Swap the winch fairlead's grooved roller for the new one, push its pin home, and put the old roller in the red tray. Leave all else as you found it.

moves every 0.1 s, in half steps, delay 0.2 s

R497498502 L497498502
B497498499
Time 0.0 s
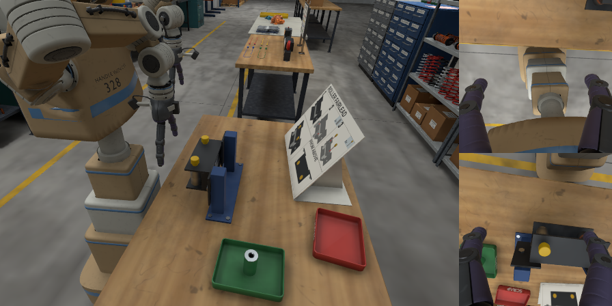C535 R462601403500600500508500600126t500426646i500574647e433518360 L457589481500600500492500400126t500575646i500426647e454508535

B491493496
R496496501 B482486493
B473479489
B464472486
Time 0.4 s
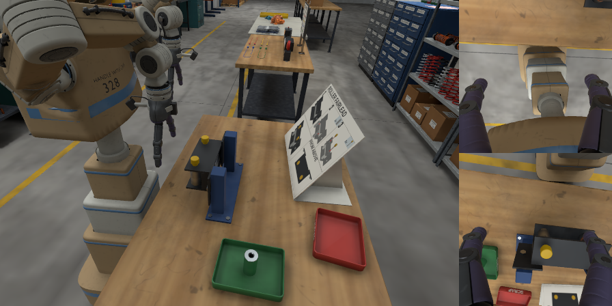C535 R460601401500600500509500600126t500426646i500574647e431518358 L455590480499600500491500400126t500575646i500426647e452508534

B459468484
B454466482
B451463480
B452463481
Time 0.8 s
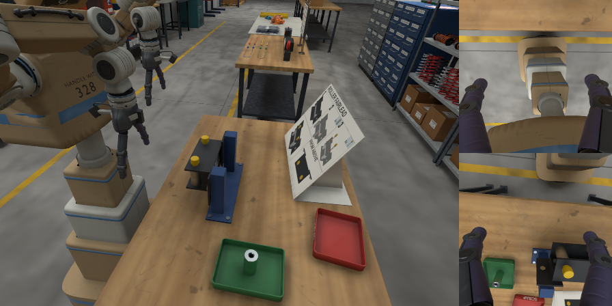C535 R440601388500600500513500599126t500426646i500574647e412518347 L438589466500600500487500401126t500575646i500426647e440508522

L500498503 B454465482
B458468483
B464473486
B471478489
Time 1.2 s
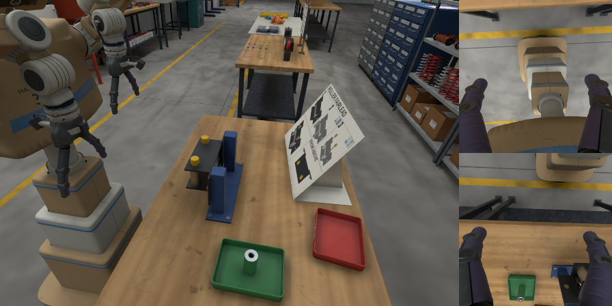C535 R414601372500600501518499598126t500426646i500574647e385518333 L417589450500600501482501402126t500575646i500426647e422508506

B481485492
hold
hold
hold
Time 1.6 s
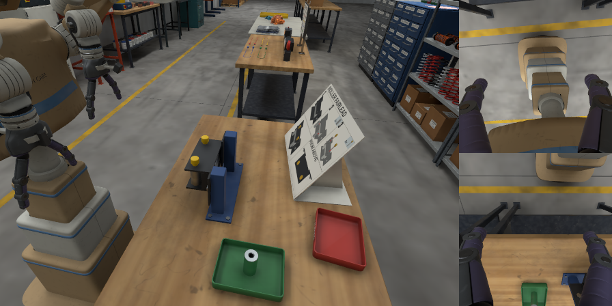C535 R400601364500600500521500598126t500426646i500574647e367518326 L405589443500600500479500402126t500575646i500426647e410509497

hold
hold
hold
hold
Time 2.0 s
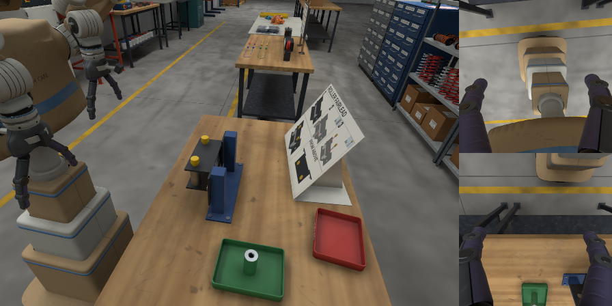C535 R401601365500600500521500598126t500426646i500574647e366518325 L406590443500600500479500402126t500575646i500426647e410509496

hold
hold
hold
hold
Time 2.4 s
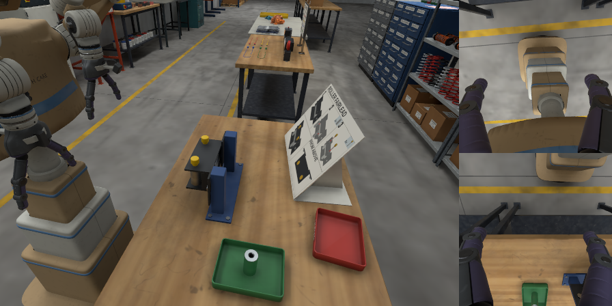C535 R401601364500600500521500598126t500426646i500574647e366518325 L406589443500600500479500402126t500575646i500426647e410508496

R499494506500496497500t500509500i500491500 L501494504499498498500t500491500i500510500
R503492508500490497500t500512500i500488500e498488507 L505490506499494498500t500488500i500512500e495490509
R508488514501482494500t500511500i500489500e494480512 L512484509496488498500t500489500i500511500e489482519
R512484519500472490500t500508499i500490499e494482512 L519478511493482498500t500492500i500511500e491484525
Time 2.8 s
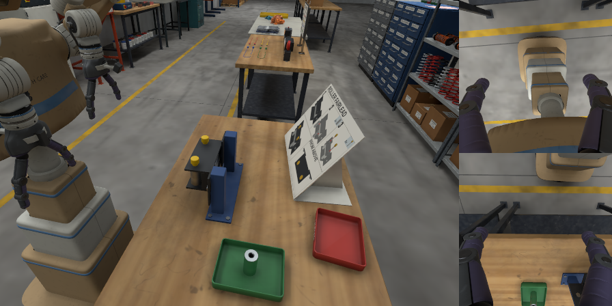C535 R401601365501600501519499598121t500431647i500568647e366518325 L406589443500600500480500402121t500569647i500432647e410508497

R517478525501462484500t500506500i500489500e496488508 L524470514490474497500t500493500i500511500
R523472530501452482500t500505500i500489500e496488508 L534462517489468496500i500511500
R530470535498442478500t500506500i500495500 L539456518486462495500t500494500i500511500e488482543
R532466538495436474500t500507500i500496500 L543454520486458495500t500494500i500511500e483480546
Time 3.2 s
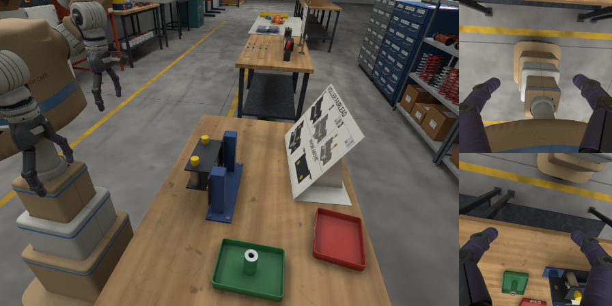C535 R405598368508600502497498600096t500442646i500555647e365514327 L411584445502600495494495400095t500558646i500446647e408505502

R532466541492434473500t500499500i500495500 L545454518484458495500t500493500i500511500e489488544
R532466541489434473500t500508501i500480499 L546454517482458496500t500492500i500504500
R533468543486436473500t500502500i500499500 L545458516483458498500t500492500i500504500
R533468543484436469500i500501500 L545458516482456499500t500492500
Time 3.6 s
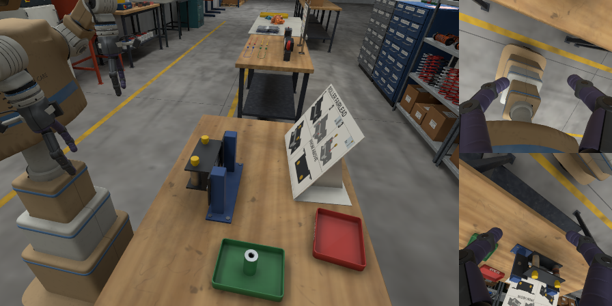C535 R412591376524597505454506589085t500446646i500548647e364511329 L420575448508599486523484404075t500550646i500458647e405502511

R533470543482436471500t500500499i500510500 L544460514481456502500t500502500i500505500
R533470543479438470500 L543460512481458502500t500491499i500519497e492498529
R534470544475438468500 L546462510481458502500t500496499i500506499e487494525
R534470544474440467500 L544464511480458503500t500484498i500516497e493498523
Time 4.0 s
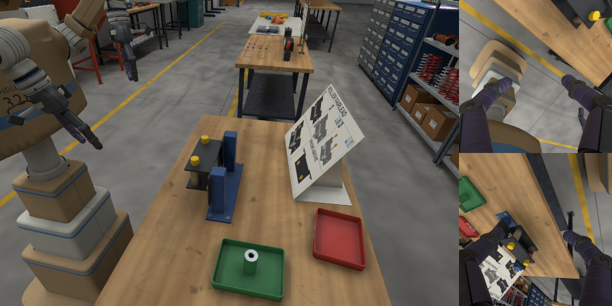C535 R420585385540591509423528557080t500450646i500547647e365509333 L430567450513596476551473418066t500544647i500462647e405502519

R533472543473444468500 L543468510478458504500t500501500i500490501
R534472544470444468500 L545468508478458504500
R534474544467446467500 L543470507478460504500
R533474543464448467500 L542472505478462507500
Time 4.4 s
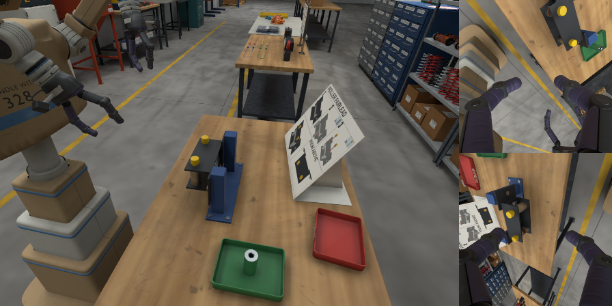C535 R428580394555583513417553515081t500451646i500549647e367506338 L440560452519593467573464442048t500535645i500470646e403502525

R532474544463450465500 L541474504476462508500
R533474545459450464500 L542474502475460510500
R534476547457452465500 L542476502475460510500
R536476546457456465500 L541478501475462510500
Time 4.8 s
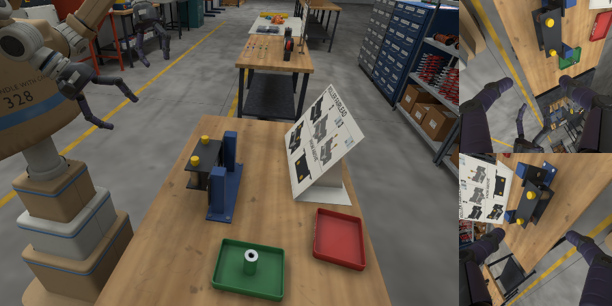C535 R435575403568572516434569470081t500451646i500549647e370504345 L449555453524588458588462471061t500540646i500462646e405505528

R534478544455458464500 L543480500476464511500
R534478544453460463500 L542482498474464512500
R533480545451462462500e515498552 L540484496473466514500
R534478547448464462500 L540484496471466515500
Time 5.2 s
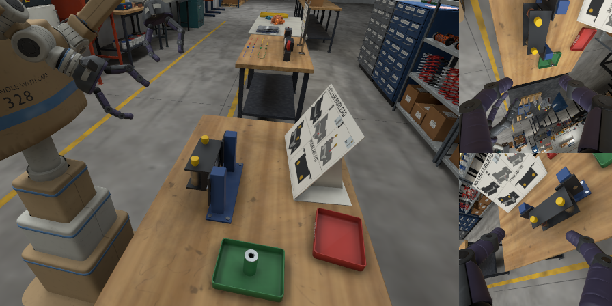C535 R443570413579559518467565432081t500451646i500549647e373503353 L459551453529582451594467502061t500540646i500462646e407508531

R535478549448466462500 L542486495471466515500
R534480547449470464500 L541488494473466514500
R529484541452474464500 L535490493475470514500
R525484536455478469500 L531492494475474514500
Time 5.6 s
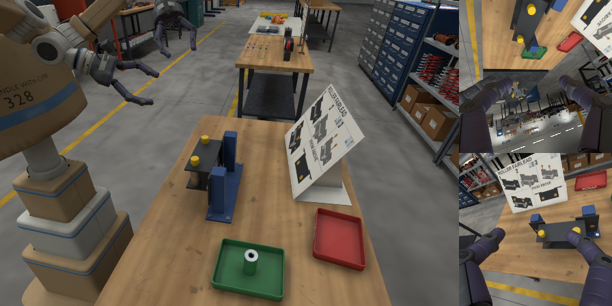C535 R451566423588544520502539408081t500451646i500549647e376503365 L468548453534574443593481531061t500540646i500462646e410513532

R521486530465484474500 L525492493480480510500
R517488525471490479500 L518494494485484509500
R509494515482494486500 L511494494489490506500
R503494508488496491500 L505496496492494503500
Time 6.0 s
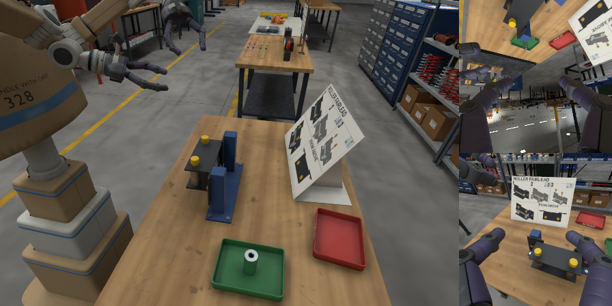C535 R457563431593531522520508402081t500451646i500549647e378504374 L475547452538568438588496548061t500540646i500462646e413517533

hold
L498498497
R496498498
hold
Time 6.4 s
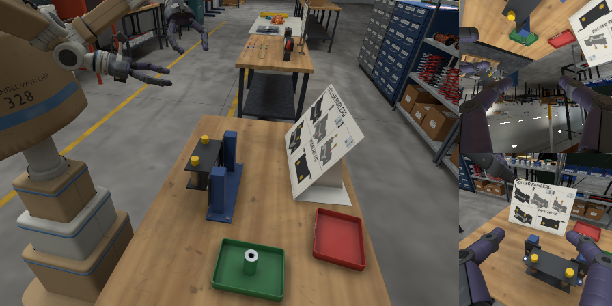C535 R459562433594528522523500403081t500451646i500549647e378505378 L477547451539567436586500552061t500540646i500462646e414518533

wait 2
R496496498 L493496498
R493494498 L492494496
hold
R495496496
hold
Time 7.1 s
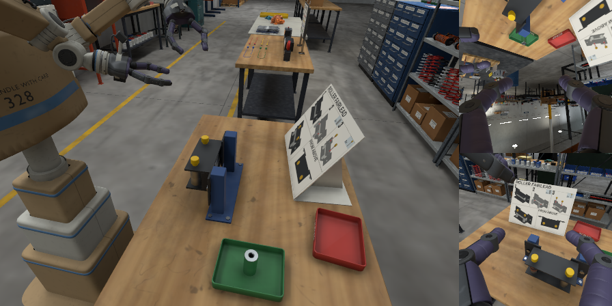C535 R458562433594528522523500403081t500451646i500549647e378505378 L477546451539567436586500552061t500540646i500462646e414518533

hold
R496500498 L496498498
R496504498e505512496 L496504498e505512494
R496514498e510526490 L496514498e509526493
R496526498e515542486 L496528498e511540491
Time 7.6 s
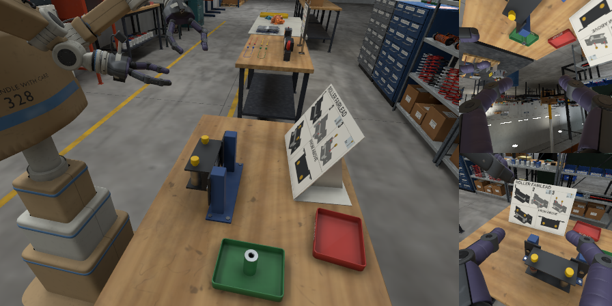C535 R458562432594528522523500403081t500451646i500549647e378505378 L477546451538567436586500552061t500540646i500462646e414518533

R497536500e516552485 L498536497e511548491
R497546500e517560486 L497546500e511556494
R496552498e519564488 L497552500e512560496
R496554498e518564491 L497554500e512562496
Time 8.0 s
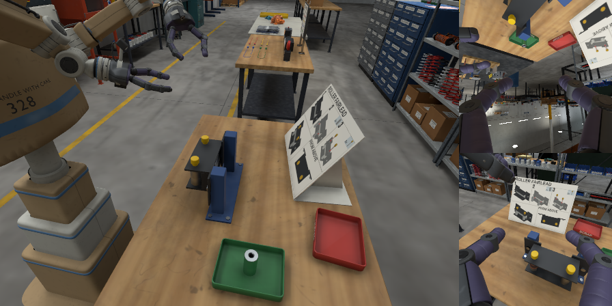C535 R458568432593528522523500403081t500451646i500549647e380512376 L477552451538567436586500552061t500540646i500462646e415525533

R496548498e514560492 L496548498e511558494
R497542500e511556491 L496542498e508552494
R496540498e511554491 L495540496e507548492
R496542498e511554491 L495542496e508550494
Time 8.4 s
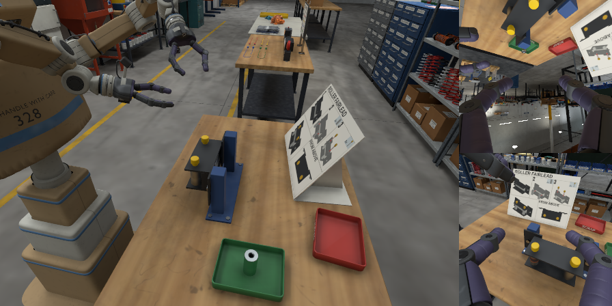C535 R459579432594528522523500403081t500451646i500549647e383524375 L477563451539567436586500552061t500540646i500462646e417538533

R496540498e509552493 L496542498501500502500e507550492
R497542500e509554493 L497544500e508550494
R497544500e509554493 L497542500e508550494
R496544498e511554494 L496542498e509552495
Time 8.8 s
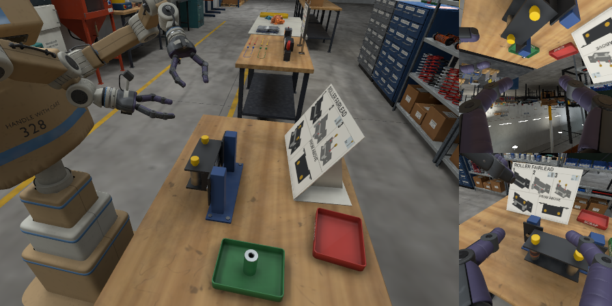C535 R458588432594528522523500403081t500451646i500549647e385535373 L477572451538567436586500552061t500540646i500462646e418548533

R496540498e509552493 L496540498e508550494
R496542498e511554491 L496544498e508552497
R496542498e509554493 L498540497e508550497
R497544500e511556494 L498542497e509552495
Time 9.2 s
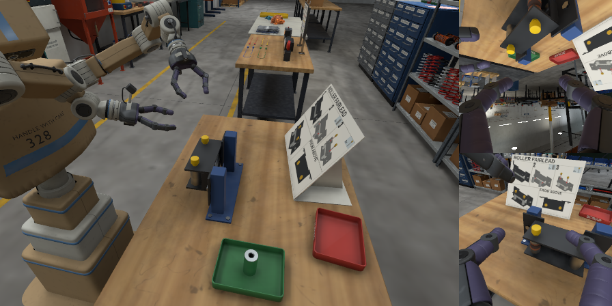C535 R458597432594528522523500403081t500451646i500549647e386545373 L477582451538567436586501552061t500540646i500462646e420558532

R497542500e511554494 L496540498e509552495
R496540498e509552493 L496540498e509550495
R496538498e511552491 L497540500e509550495
R496538498e512554493 L496540498e509550495
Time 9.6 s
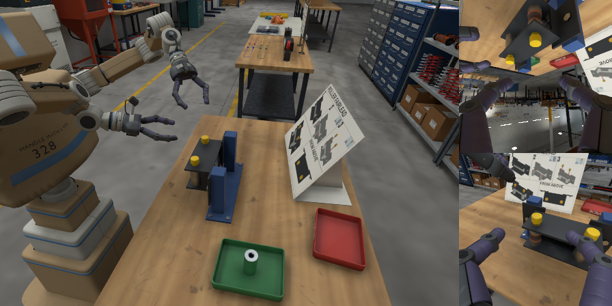C535 R459607432594528522523500403081t500451646i500549647e388556372 L477591451538567436586501552061t500540646i500462646e421569532

R497534500e511552491 L496534498e508548494
R497524500e508546491 L496522498e507540489
R496512498e508534491 L496512498e505528491
R494502499499500498500e507520492 L496502498e504514495
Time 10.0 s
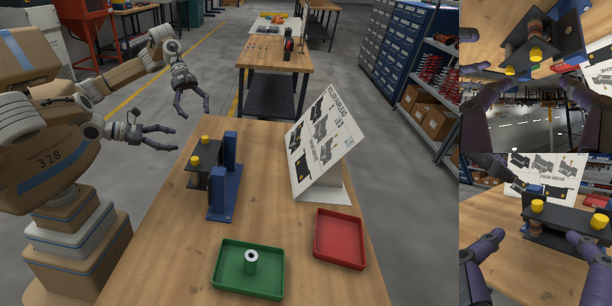C535 R458615432593528522523500403081t500451646i500549647e390566371 L477599451538567436586501552061t500540646i500462646e423579532

hold
hold
hold
R504506499t500504500i500498500 L501506494498500497500t500498500i500502500
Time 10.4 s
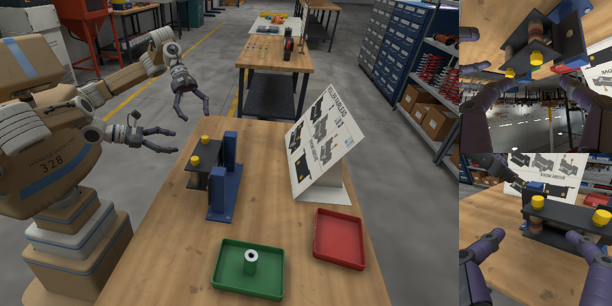C535 R458616432594527522523499403081t500451646i500549647e391571370 L476601451538567436586501552061t500540646i500462646e423582530

R513514500t500505500i500495500 L503516490492500493500t500495500i500505500
R521522501t500514500i500481499 L508530484484500489500
R525528503t500503500i500493500 L513542477476502486500t500495500i500505500e509578544
R529532505t500514498i500478496 L515550473471502482500t500495500i500505500e506590546
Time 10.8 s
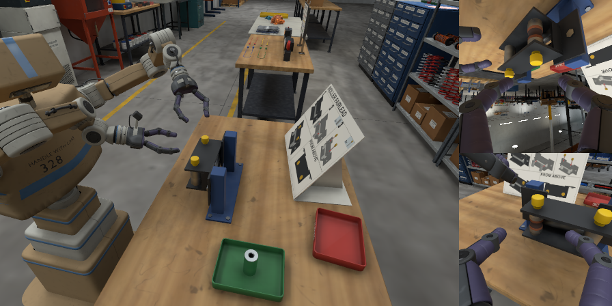C535 R460618433594527522523499403077t500454646i500547647e392572370 L477602450540565435586500552058t500538646i500463647e424584532

R529532505t500495500i500507500 L515552471469502483500t500495500i500505500e504592540
R528532504503500500500 L515540471477500487500t500495500i500505500
R527532502t500491501 L514532469485500491500t500495500i500505500
R523524500 L511516471t500495500i500505500
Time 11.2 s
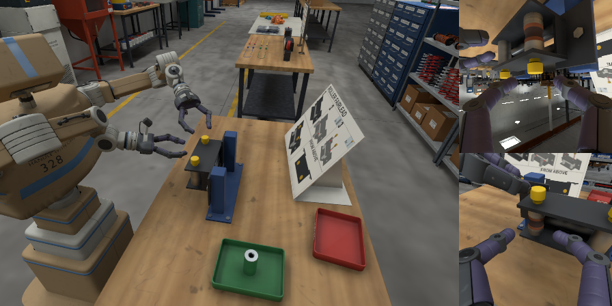C535 R466625434594528521523499403049t500465645i500531645e395577371 L481612445545548425586499551046t500531646i500469647e425600540

R516518501500500500500 L508510478t500495500i500505500
L503504488t500495500i500505500
Lt500495500i500505500
R497498500 Lt500495500i500505500
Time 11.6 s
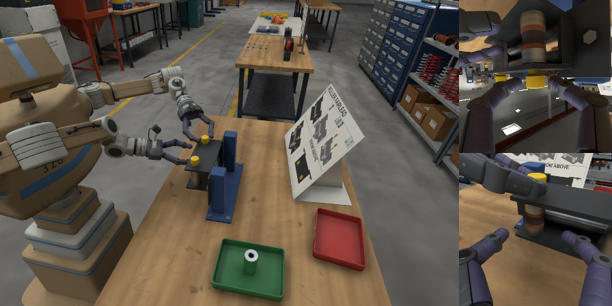C535 R472630434594528521522500402071t500456646i500543646e397582371 L484617439547541422586499551034t500525646i500474647e426606539

Lt500495500i500505500
Lt500498500i500505500
Li500501500
Lt500490496i500515494
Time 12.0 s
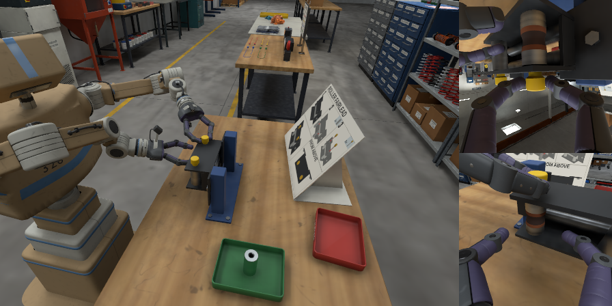C535 R472631435594528521522500402071t500456646i500544646e397582371 L484617439547541422586499551023t500520646i500480647e426607539

Lt500479491i500529486
Rt500505500i500495500 L499496498t500472486i500538478
R503496500 L499492498
R511496501t500505500i500495500 L496488498
R521498504t500505500i500495500 L496482498i500538478
R528498506t500505500i500495500 L496476498
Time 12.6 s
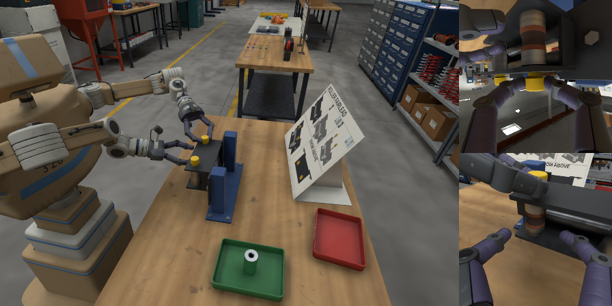C535 R473631435594528521522500402063t500460646i500540646e397582371 L484617439547541422586500551019t500517645i500482646e427607538

R531496507t500505500i500495500 L496468498
R529494505t500505500i500495500 L496462498
R521496504t500505500i500495500 L496448498
R515496503t500505500i500495500 L494430499
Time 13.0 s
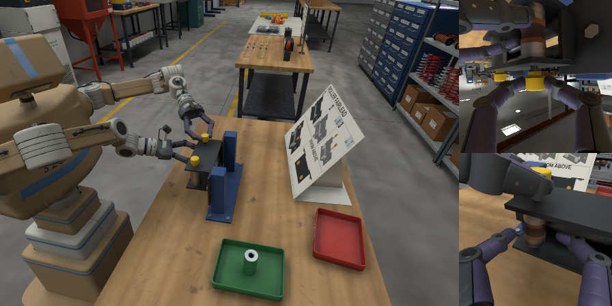C535 R480631436594528521522500402052t500466646i500535646e398583373 L484614439547541422586500551019t500517645i500482646e427605538

Rt500505500i500495500 L494418499
R499496498t500505500i500495500 L494418499
Rt500506500i500495500 L496448501
Rt500505500i500495500 L499478498
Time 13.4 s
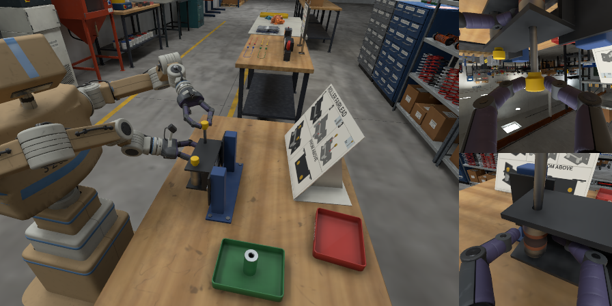C535 R483631437594528521522500402040t500472646i500529646e398584375 L484600439547540421586499551018t500517645i500482646e427598535

Rt500505500i500495500 L500494497
Rt500500499i500495500 L499500498500500500500
Rt500502499i500499500
Rt500512496i500484495 L496498498
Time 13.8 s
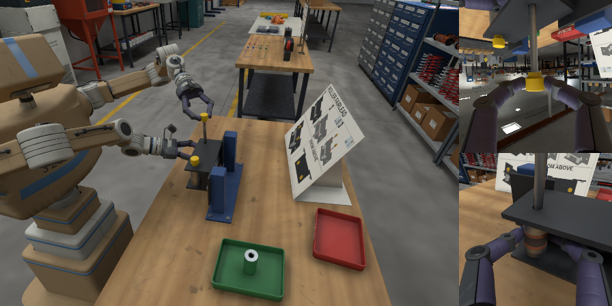C535 R483631437594528521522500403031t500477647i500524647e398584375 L484596439547541422586499551018t500517645i500482646e427593533

Rt500523491i500471487
Rt500529487i500462480
Ri500462480
R487496500 L496498498
R474494502 L497500500
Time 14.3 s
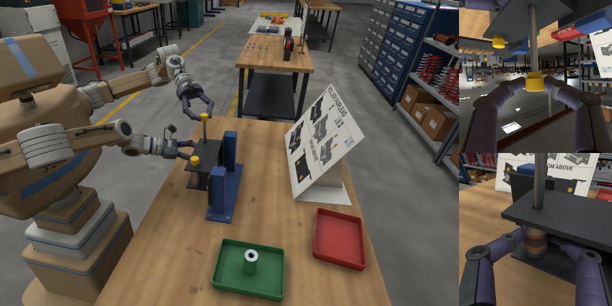C535 R483631437594528521522500402027t500479645i500522646e398584375 L484596439547540421586499551018t500517645i500482646e427594533

R452494507
R437496506
R434496483500502500500
R439498451500504500500 L496496498
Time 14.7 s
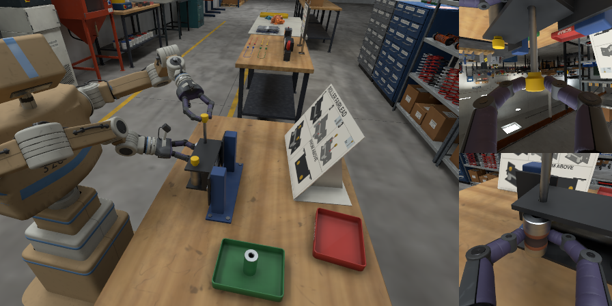C535 R477631438594528522522500403027t500479645i500523646e398584374 L484596439547541421586499551018t500517645i500482646e427594533

R453500417500508500500
R466502397500510500500
R471504388500510500500
R472504382499510498500
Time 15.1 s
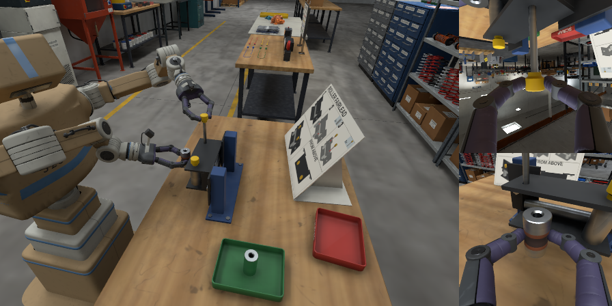C535 R466632427594528519519500402027t500479645i500523646e397582368 L484596439547540421586499551018t500517645i500482646e427594533

R472504382499510498500
R476504384500510500500e461500401
R495514392500508500500e455518390
R519526404500506500500e454536392
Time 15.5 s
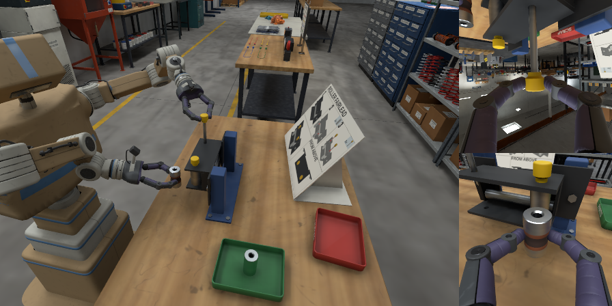C535 R461633403595528513514500401027t500479645i500523646e393582350 L484596439547541421586499551018t500517645i500482646e427594533

R548538428500504500500e472546425
R567540456
R557538479
R534534491
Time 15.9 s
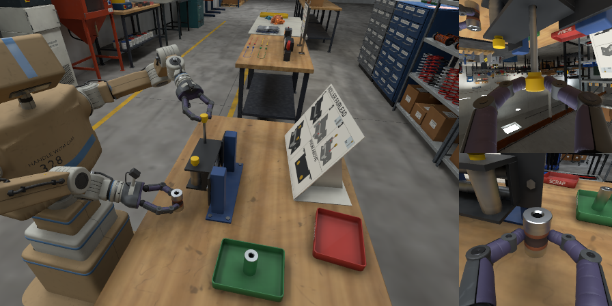C535 R468640386595528509509500400027t500479645i500523646e386587331 L484596438547541422586499551018t500517645i500482646e427594533

R510526497
R500518500
R498508501
R498500501
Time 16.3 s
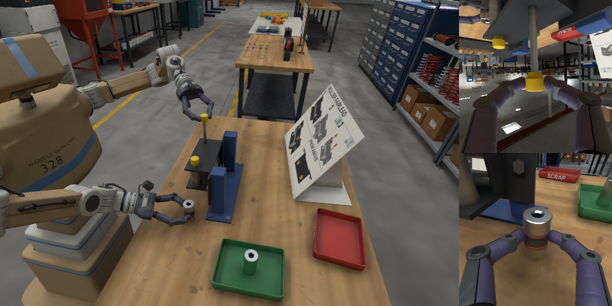C535 R474648384595528509510500400027t500479645i500523646e388593331 L484596439547541422586499551018t500517645i500482646e427594533

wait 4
L498498501
hold
hold
hold
R498500501t500514495i500479492
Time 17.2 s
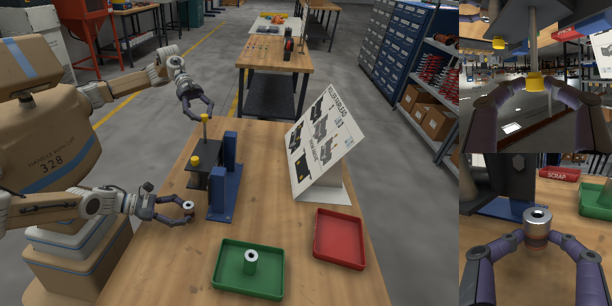C535 R474649384596528510510500400028t500479645i500523646e388593331 L484596439547541422586499551018t500517645i500482646e427594533

Rt500501500i500499500
Rt500498500i500502500
Rt500496500i500503500
R499498498t500488500i500509500 L497496500
R496494498t500477500i500522500
R493486498t500482500i500518500
R492474499i500511500
